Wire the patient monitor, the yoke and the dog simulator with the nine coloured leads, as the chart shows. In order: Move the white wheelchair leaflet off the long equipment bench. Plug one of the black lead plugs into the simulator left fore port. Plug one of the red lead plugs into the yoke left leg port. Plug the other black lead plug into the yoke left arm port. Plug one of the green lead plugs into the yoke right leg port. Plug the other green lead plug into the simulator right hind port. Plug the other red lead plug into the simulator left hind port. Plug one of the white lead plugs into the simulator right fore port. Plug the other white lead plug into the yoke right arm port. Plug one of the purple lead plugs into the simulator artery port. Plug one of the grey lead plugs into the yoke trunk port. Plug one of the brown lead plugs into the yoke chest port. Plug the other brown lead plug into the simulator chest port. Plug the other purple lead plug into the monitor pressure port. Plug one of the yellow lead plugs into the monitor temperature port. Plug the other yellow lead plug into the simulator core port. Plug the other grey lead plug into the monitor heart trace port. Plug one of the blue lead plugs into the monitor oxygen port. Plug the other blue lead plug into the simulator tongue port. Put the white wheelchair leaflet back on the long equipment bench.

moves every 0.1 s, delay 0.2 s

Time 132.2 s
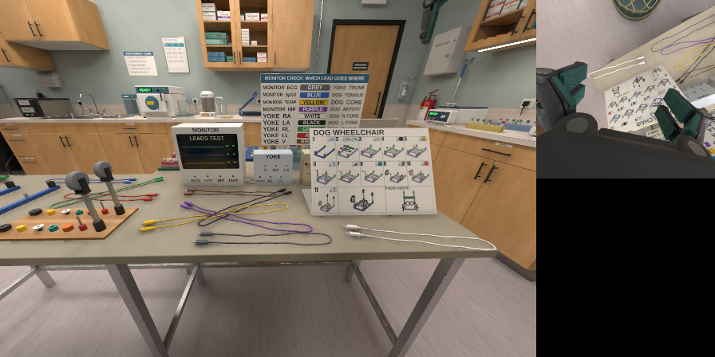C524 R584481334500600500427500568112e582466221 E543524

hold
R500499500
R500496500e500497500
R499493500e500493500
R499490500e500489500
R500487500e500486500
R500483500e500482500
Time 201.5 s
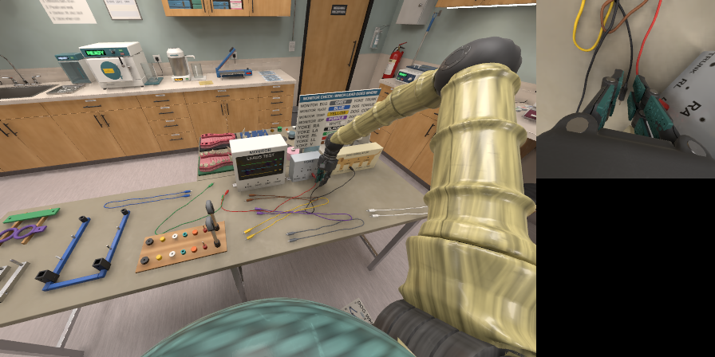C542 R576670425490599492442501582019e608526350 E484542

R497511498
R498510499
R500508501
R503507501500500500481
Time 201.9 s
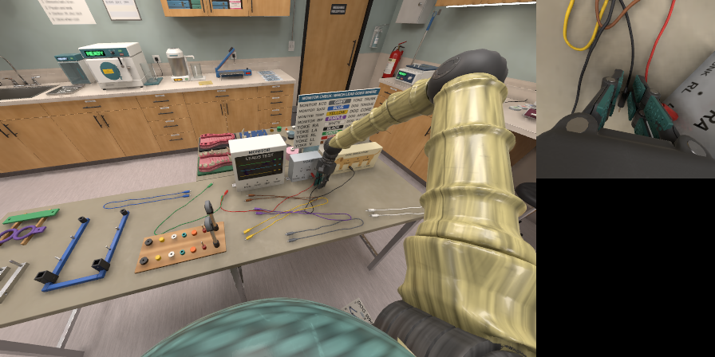C542 R576675425490599493442500582019e609529352 E484542

R502504501
hold
R498502501
hold
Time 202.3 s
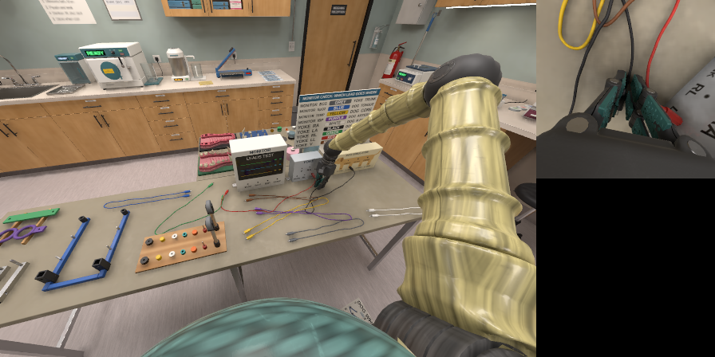C542 R576676426490599493442500582012e608530353 E484542

hold
R499498500
R499492500
R500478500
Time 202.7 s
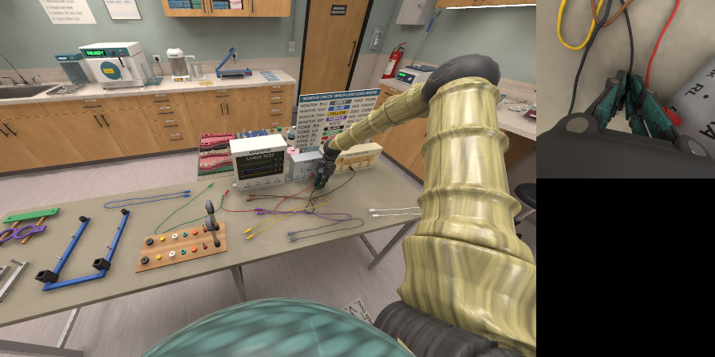C542 R576676426490599493442500582011e608530353 E484542

R500465499500498500500
R500462495500489500500e511481484
R502468492500479500500e516487484
R504477491500474500500e516493487
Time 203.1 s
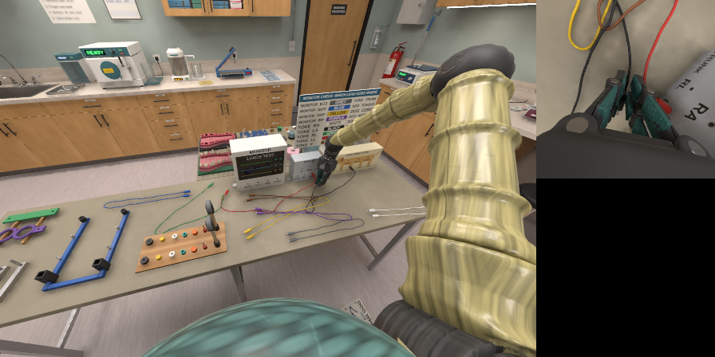C542 R576666425490599493439500580011e611523348 E484542

R504483491499473500500e514496490
R504487491499472499500e513499492
R503488491500472499500
R504489491500473500500
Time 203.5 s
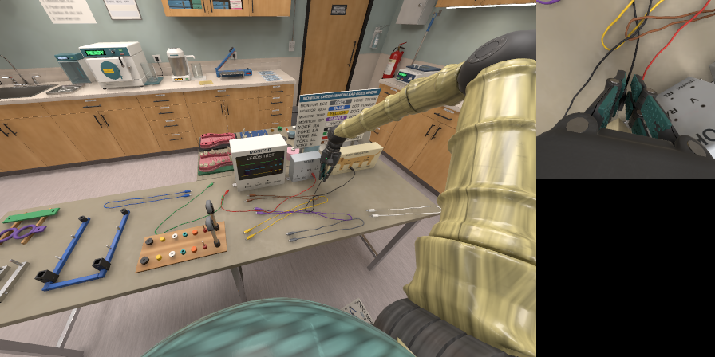C542 R578657421493599489414500551011e617521342 E484542

R503490491500473500500
R503491493500472500500
R503492496500473500500e510503495
R501497501499476500500e506508500
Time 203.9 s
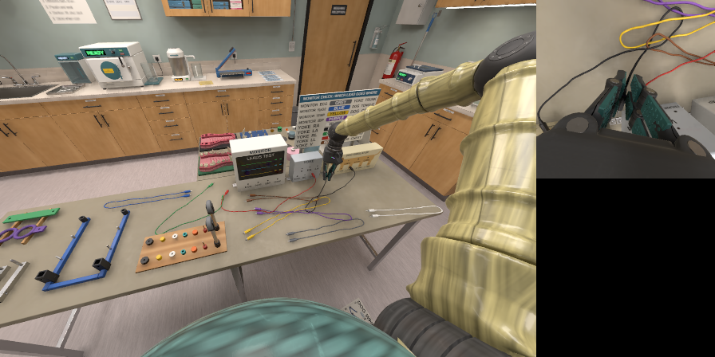C542 R580652418499599488401500511011e622520339 E484542

R499503508500480499500
R497507513500488499500
R495508514
R496505508
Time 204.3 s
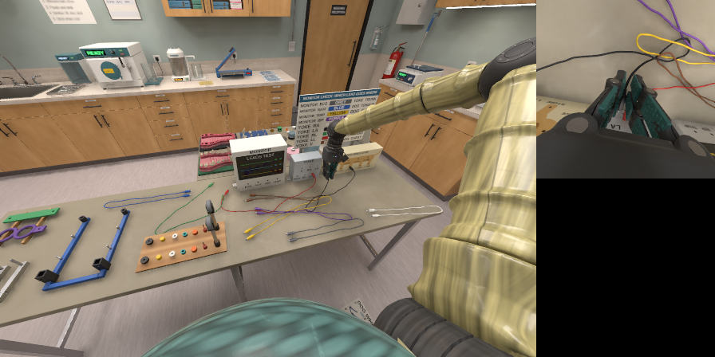C542 R580652420503599488403500476011e622523341 E484542

R499501503
hold
hold
hold
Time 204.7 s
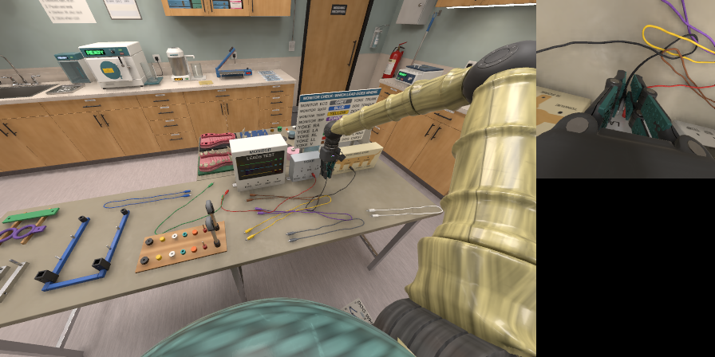C542 R579654423503599488403500476011e620524343 E484542

R496499507
R494499514e494507508
R494500516
R496500513
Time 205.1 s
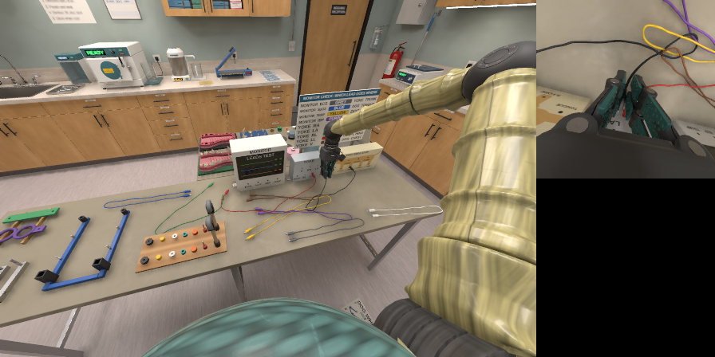C542 R578653425503599488403500476011e618525345 E484542

R497499509
R497499506
R497499505
R498499504
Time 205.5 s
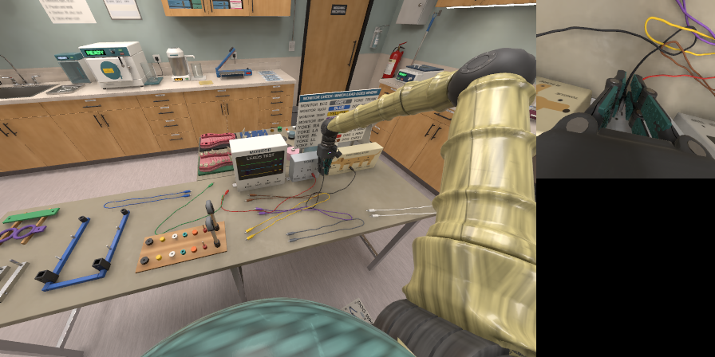C542 R577654431503599488403500476011e616527347 E484542

R499499504
R499499503
R499499502
hold
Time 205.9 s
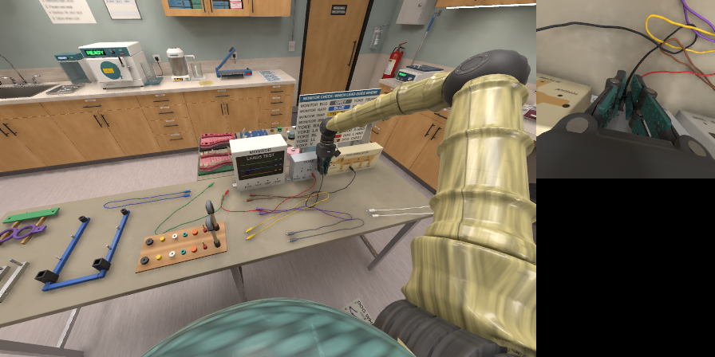C542 R576654432503599488403500476011e615528348 E484542

hold
R499499503
R499499505
R498499507
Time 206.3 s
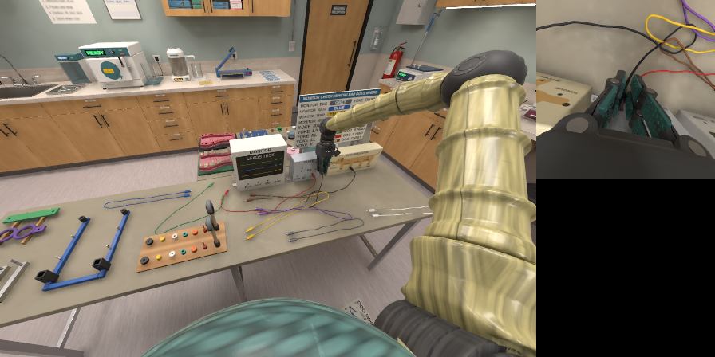C542 R576654433503599488403500476011e614528349 E484542

R498499507
R498499507502500501500
R498499509
hold
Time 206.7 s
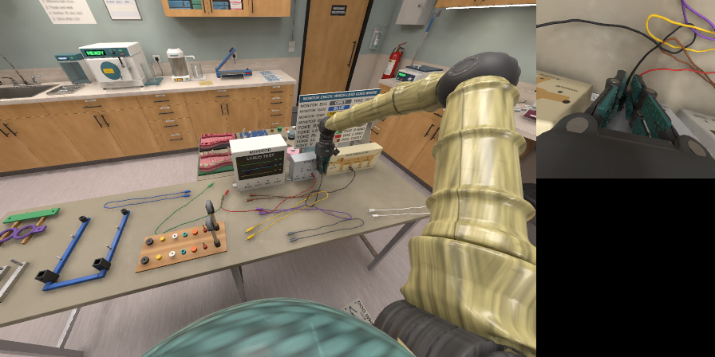C542 R576654434503599487403500476011e613529350 E484542

hold
hold
hold
hold
